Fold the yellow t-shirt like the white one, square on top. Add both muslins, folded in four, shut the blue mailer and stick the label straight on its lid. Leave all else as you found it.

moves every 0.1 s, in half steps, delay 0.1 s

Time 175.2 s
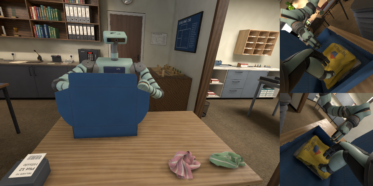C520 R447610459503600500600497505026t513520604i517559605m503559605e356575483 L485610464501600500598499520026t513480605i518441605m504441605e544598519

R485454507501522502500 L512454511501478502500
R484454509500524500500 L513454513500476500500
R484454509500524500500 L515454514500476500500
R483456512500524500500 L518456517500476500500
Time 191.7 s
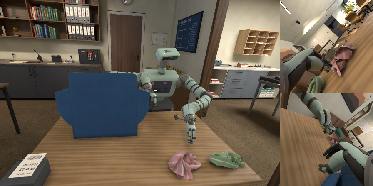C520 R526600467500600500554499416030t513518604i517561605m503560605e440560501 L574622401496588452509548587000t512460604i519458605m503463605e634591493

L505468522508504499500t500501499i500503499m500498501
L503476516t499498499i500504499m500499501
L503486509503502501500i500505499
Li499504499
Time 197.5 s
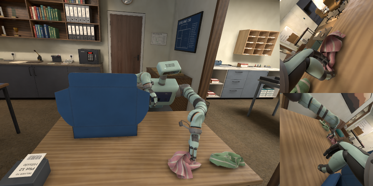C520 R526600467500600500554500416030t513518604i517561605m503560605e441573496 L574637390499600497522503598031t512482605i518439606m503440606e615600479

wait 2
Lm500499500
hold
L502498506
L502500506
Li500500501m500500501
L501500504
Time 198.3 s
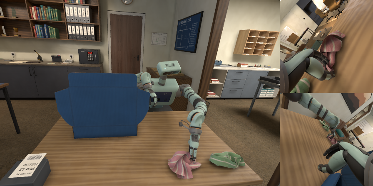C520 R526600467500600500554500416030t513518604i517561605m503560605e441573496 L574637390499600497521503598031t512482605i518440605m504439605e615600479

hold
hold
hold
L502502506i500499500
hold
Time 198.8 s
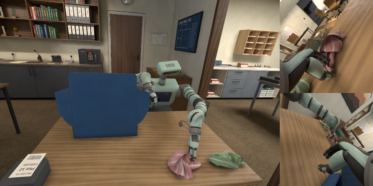C520 R526600467500600500554500416030t513518604i517561605m503560605e441573496 L574637390499600496522504598030t512482605i518440606m503439605e615600479

hold
L503500503
hold
hold
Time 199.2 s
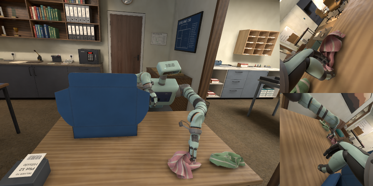C520 R526600467500600500554500416030t513518604i517561605m503560605e441573496 L574637390499600496522504598031t512482605i518439605m504439605e615600479

Lt500496500i500503500m500503500
L501500502t500494500i500505500m500505500
L500500500t500494500i500505500m500505500
L502500499t500494500i500506500m500505500
L502500499t500495500i500506500m500505500
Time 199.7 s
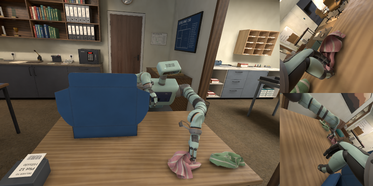C520 R526600467500600500554500416030t513518604i517561605m503560605e441573496 L574637390499600496522504598022t512478605i518443605m504443605e614600479

L502500499t500494500i500506500m500505500
L500502500t500494500i500506500m500505500
L502502499t500494500i500506500m500505500
L502500499t500493500i500507500m500505500
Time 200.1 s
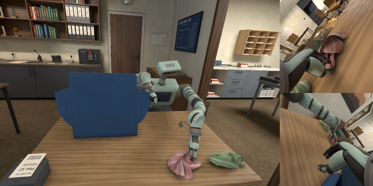C520 R526600467500600500554500416030t513518604i517561605m503560605e441573496 L573637388499600496522504598011t512472605i518448606m504449605e611599479

Lt500493499i500507499m500505500
L501502502t500492499i500508499m500505500
L503502501t501492499i500508498m500506500
Lt501495499i500503499m500506500
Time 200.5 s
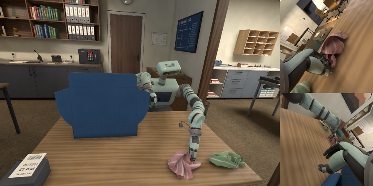C520 R526600467500600500554500416030t513518604i517561605m503560605e441573496 L573637387499600496522504598004t512470606i518453606m504454606e609599479

L502500506m500507499
Lt501490497i499505498m500503498
L504502505t501482494i499511496m500504497
Lt502474490i498515494m501506496
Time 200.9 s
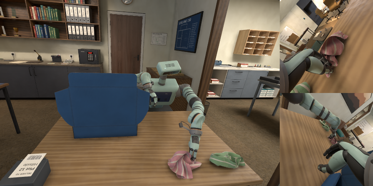C520 R526600467500600500554500416030t513518604i517561605m503560605e441573496 L573637387499600497522504598002t513470606i518455606m503458606e608598479

Lt503472489i498517493m501507496
hold
Lm500508496
Lt503473489
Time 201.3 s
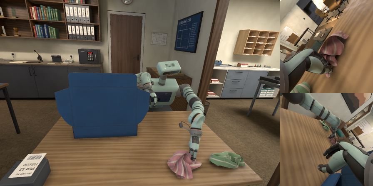C520 R526600467500600500554500416030t513518604i517561605m503560605e441573496 L573637387499600497522504598000t512468606i517456606m504456606e608598479

L502496506
L503490508498500501500
L504482513496500501500
L510466518492500503500
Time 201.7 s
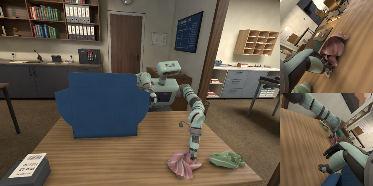C520 R526600467500600500554500416030t513518604i517561605m503560605e441573496 L573636387499600496522504598000t512468606i518456606m503456606e609598479

L509454520491500503500
L509452520491500503500
L507454521491500503500
L508454523491500503500
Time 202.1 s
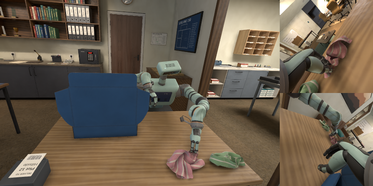C520 R526600467500600500554500416030t513518604i517561605m503560605e441573496 L575627390498599489521512597000t512468606i518456606m503456606e620597480

L508454523488500502500
L508456523486500503500
L506458525487500504500
L507458527487500504500
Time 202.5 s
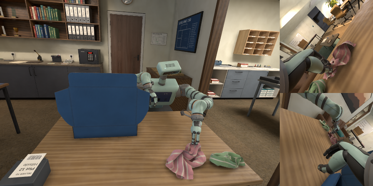C520 R526600467500600500554500416030t513518604i517561605m503560605e441573496 L576618394496598479521521595000t512468606i518456606m503456606e629595481

L507456527486500503500
L506458530486500503500e531486511
L504458532487500504500
L504458532487500504500
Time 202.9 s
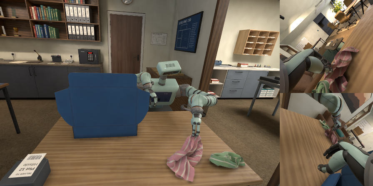C520 R526600467500600500554500416030t513518604i517561605m503560605e441573496 L577609400494595468520532593000t512468606i518456606m503456606e638593484

L504462532487500504500
L504470526488502502500
L504478520492502501500
L502486512496500501500
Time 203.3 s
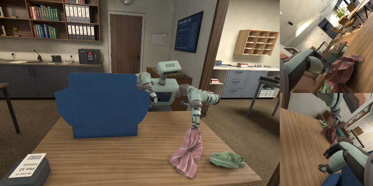C520 R526600467500600500554500416030t513518604i517561605m503560605e441573496 L578602405491591459520541589000t512468606i518456606m503456606e644591487

hold
hold
hold
hold
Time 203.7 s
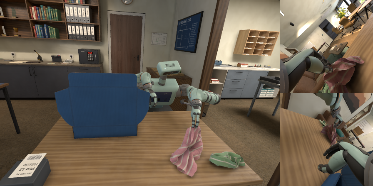C520 R526600467500600500554500416030t513518604i517561605m503560605e441573496 L578601406491591459519542589000t512468606i518456606m503456606e645591487

L504490511
L505484522498500501500
L507476534496500501500
L508472542496500501500
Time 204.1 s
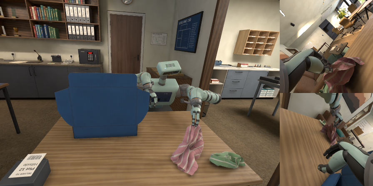C520 R526600467500600500554500416030t513518604i517561605m503560605e441573496 L578599409491590458519543588000t512468606i518456606m503456606e646590488

L508468544496500501500
L508468544496500501500
L508470544496500501500
L510470543496500501500
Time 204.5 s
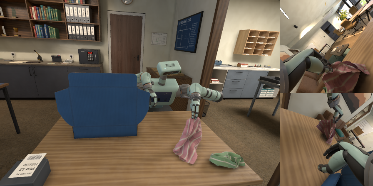C520 R526600467500600500554500416030t513518604i517561605m503560605e441573496 L580593418490589455519546587000t512468606i518456606m503456606e651587491

L510470543496500501500
L508470544496500501500
L508474535
L504482526498500501500
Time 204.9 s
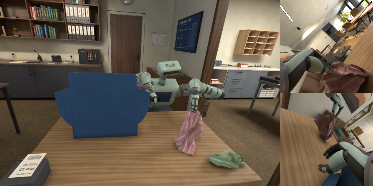C520 R526600467500600500554500416030t513518604i517561605m503560605e441573496 L582587427489587452518549585000t512468606i518456606m503456606e656584495

L503490514
hold
L501496502
hold
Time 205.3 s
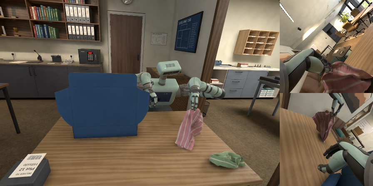C520 R526600467500600500554500416030t513518604i517561605m503560605e441574496 L582585429489587451518550585000t512468606i518456606m503456606e657583496

hold
hold
hold
hold
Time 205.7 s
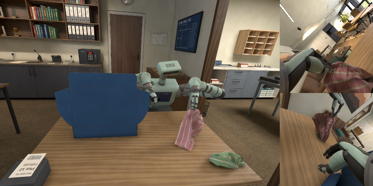C520 R526600467500600500554500416030t513518604i517561605m503560605e441573496 L582585429489587451518550585000t512468606i518456606m503456606e657583496

hold
R501492504 L499492504
R499480504e503488501 L500478506e497488503
R500466506e501470508 L500462506497500499500e494476508
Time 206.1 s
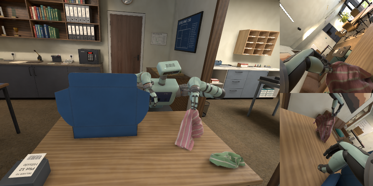C520 R526599467500600500554500416030t513518604i517561605m503560605e441573496 L582585429489587452518550585000t512468606i518456606m503456606e657582496

R501454508497500499500e502458512 L499450509e491468511
R501446508e504454511 L499446509e489466512
R499446504e504452511 L501446504e489464512
R500454500e503454509 L502454499e491466511
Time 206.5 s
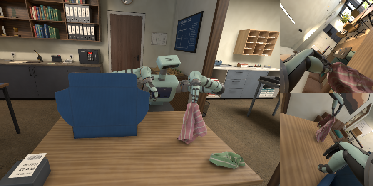C520 R526589468501600499554498416030t513518604i517561605m503560605e441564499 L582573430490586450518551584000t512468606i518456606m503456606e656575499

R502460499e505458509 L500460500e491468511
R500462500e503460508 L501464502e491470511
R501458502e503458509 L501460502e492468513
R501454502e505454509 L501454502498500501500e490464514
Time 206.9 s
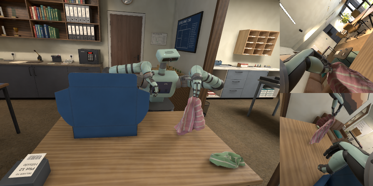C520 R526580468501600499554499416030t513518604i517561605m503560605e441554502 L582564430490586451518550584000t512468606i518456606m503456606e654567502

R501456502e505456509 L501456502e489464512
R501460502e504460507 L503460501e489468512
R502460499e504460507 L500462500e489470510
R502460499e504458507 L501462497502500499500e486470509
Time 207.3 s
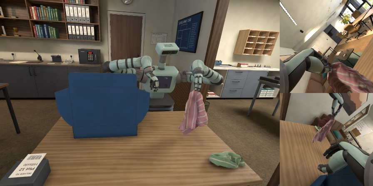C520 R526571468501600499554499416030t513518604i517561605m503560605e442544504 L582555430489586450518551584000t512468606i518456606m503456606e652558505

R500466500501500502500e504462507 L502468499e488474508
R500476500e504470505 L500478500e490482508
R502490499e502486499 L502492499e491500503
L502498499e494508500
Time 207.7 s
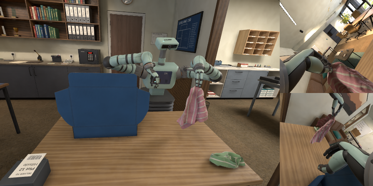C520 R526565467500600499554499416030t513518604i517561605m503560605e442535506 L582550429490586451519550584000t512468606i518456606m503456606e650552507

R500498500
L501496502500500500500
R501494502
R501494504500500500500
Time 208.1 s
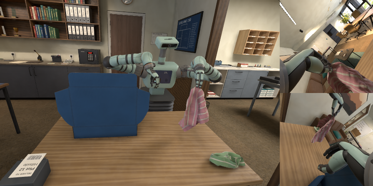C520 R526566467500600500554500416030t513518604i517561605m503560605e442535506 L582551429489587451519550585000t512468606i518456606m503456606e649553507

hold
hold
hold
hold
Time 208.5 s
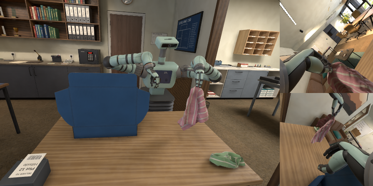C520 R526565467500600500554500416030t513518604i517561605m503560605e443535506 L582550429489587451519550585000t512468606i518456606m503456606e649553507

hold
hold
hold
hold
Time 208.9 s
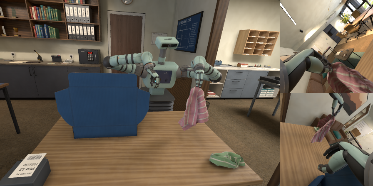C520 R526565467500600500554500416030t513518604i517561605m503560605e443535506 L582550429489587451519550585000t512468606i518456606m503456606e649553507

hold
L501496502
hold
hold
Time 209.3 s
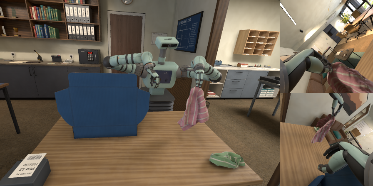C520 R526565467500600500554500416030t513518604i517561605m503560605e443535506 L582550429489587451519550585000t512468606i518456606m503456606e649553507

hold
hold
hold
hold
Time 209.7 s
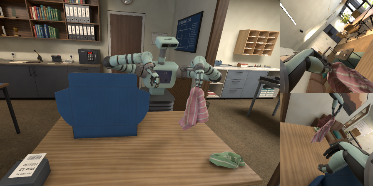C520 R526565467500600500554500416030t513518604i517561605m503560605e443535506 L582550429489587451519550585000t512468606i518456606m503456606e649553507

hold
hold
hold
hold
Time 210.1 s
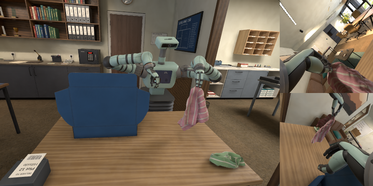C520 R526565467500600500554500416030t513518604i517561605m503560605e443535506 L582550429489587451519550585000t512468606i518456606m503456606e649553507

hold
hold
hold
hold
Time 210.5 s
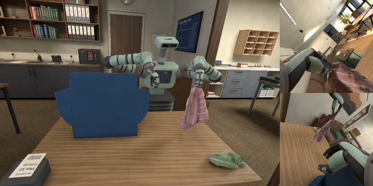C520 R526565467500600500554500416030t513518604i517561605m503560605e443535506 L582550429489587451519550585000t512468606i518456606m503456606e649553507

hold
hold
hold
hold
R499498504 L501496515500504500500
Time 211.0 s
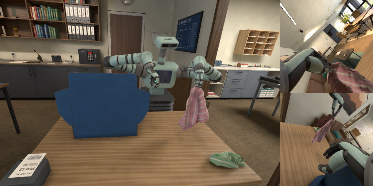C520 R526565467500600500554500416030t513518604i517561605m503560605e443535506 L582550429489587451519550585000t512468606i518456606m503456606e649553507

R497498505 L501496529502510499500
R496498506 L501498542504516499500
R496500508 L501500552504520499500
R496500508 L502502556504520499500
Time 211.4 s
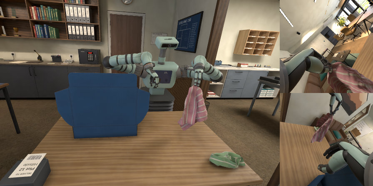C520 R525566467500600500554500416030t513518604i517561605m503560605e442535507 L582550435486587454526548583000t512468606i518456606m503456606e653553509

R496500508 L501502554504522499500
R496500506500498500500 L499504553506522498500
R496500506 L498506551506522498500
R496500506 L498506551504522499500
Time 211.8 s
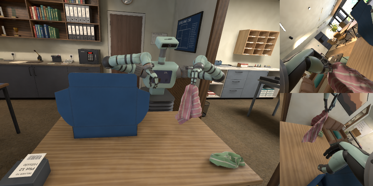C520 R524566468500600500555500416030t513518604i517561605m503560605e441535508 L582552447480589459540546579000t512468606i518456606m503456606e659554515

R496502508 L498508551504522499500
R496502508 L495506550506522498500
R494500506500498500500 L495508548508520497500
R494500506 L494512551507516496500
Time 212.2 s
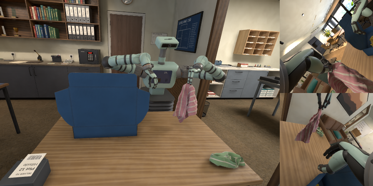C520 R523567469500600500555500417030t513518604i517561605m503560605e440536509 L581554458475590465553543573000t512468606i518456606m503456606e664554519

R496500506 L493516555508514493500
R496500506 L493520555510514492500
R496500508 L492524553510514492500
R494500508500498500500 L492528547510512491500
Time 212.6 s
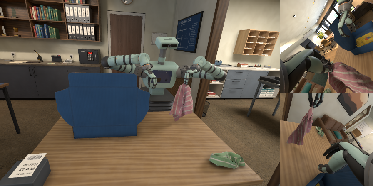C520 R522568470500600500556500417030t513518604i517561605m503560605e438536510 L579559470476594474563535569000t512468606i518456606m503456606e668554523

R494502506 L495530537510512491500
R494502506 L497532522510510492500
R496502506 L499532509508508493500
R496500506 L499536496505504496500
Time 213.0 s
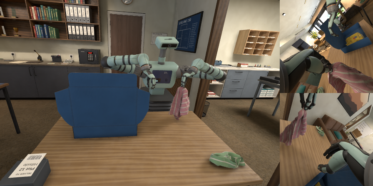C520 R521569471500600500556500417030t513518604i517561605m503560605e437536512 L578566476481596482570526566000t512468606i518456606m503456606e669554524

R496500506 L500540487503500497500
R496500506500498500500 L503542482503500497500
R494500506 L503542478503500497500
R494500508 L504544473503500497500
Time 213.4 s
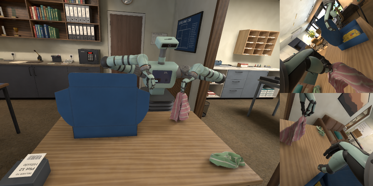C520 R520570472500600500557500418030t513518604i517561605m503560605e436536513 L578576473483597485572523566000t512468606i518456606m503456606e668559523

R496500508 L504546469503500495500
R496502506 L504546469
R496502506500498500500 L504544469501500497500
R496500506 L504540469501498497500
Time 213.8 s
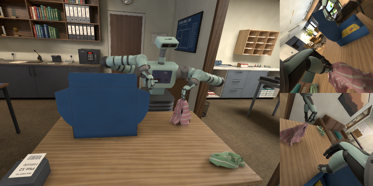C520 R519571473500600500557500418030t513518604i517561605m503560605e435536515 L579587466485598487572519566000t512468606i518456606m503456606e666565521

R494500506 L504540469503498497500e484532489
R494500508 L503538472503498497500
R496500508 L503536470501496496500
R496500506500498500500 L504534467501496496500
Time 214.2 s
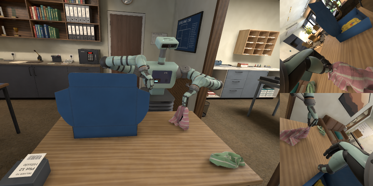C520 R518571474500600500558500419030t513518604i517561605m503560605e434537516 L580596459488599490572516568000t512468606i518456606m503456606e663572519

R496502506 L506534466501496497500
R496500508 L506534466501496497500
R496500508 L505532465501496497500
R496500506 L505532465501496497500
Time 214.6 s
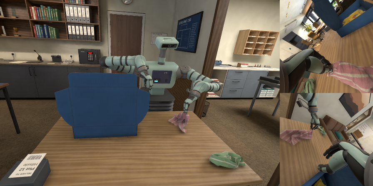C520 R517572475500600500559500419030t513518604i517561605m503560605e433537518 L581604451490599491570513570000t512468606i518456606m503456606e659576517

R494502506500498500500 L505532463501496497500
R494502506 L505530463501496497500
R496500506 L505528463501496497500
R496500508 L506528462503494497500
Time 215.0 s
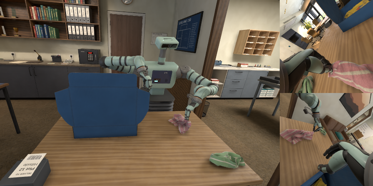C520 R515573476500600500559500420030t513518604i517561605m503560605e431537520 L582612442492599493568510572000t512468606i518456606m503456606e654579514

R496500508 L506528460503494497500
R496500506500498500500 L506526460503494497500
R496500506 L506524460503494495500
R496500506 L505524458503494495500
